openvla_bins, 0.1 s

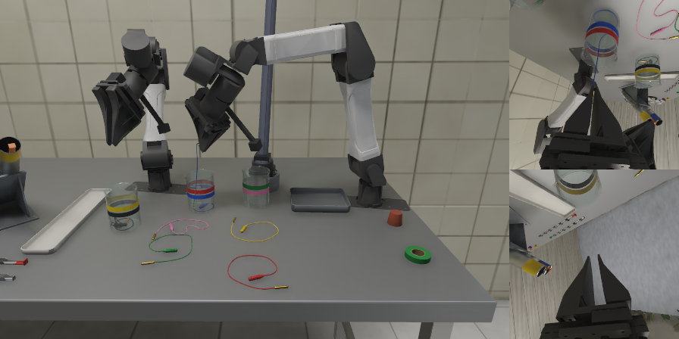R -305 -63 758, -35 80 -49, 89 12 -43, 14. L -122 -53 851, -54 55 63, -58 30 -76, 4. Camera 1260, 0 -94 -34

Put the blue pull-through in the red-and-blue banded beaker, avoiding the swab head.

128 128 128 128 128 128 46 128 132 129 128 128 128 0
